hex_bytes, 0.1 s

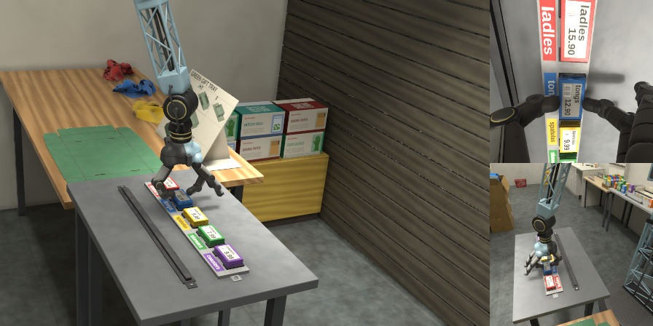R -109 808 1607, 5 100 2, 89 -6 46, 34, tips 0 -30 158, 30 111 167, 0 27 160, -30 111 167. Camera 846, 4 39 92, 100 -10 0

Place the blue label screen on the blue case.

7FF7FA81D800800800CDE800800800800800800800800800800800800
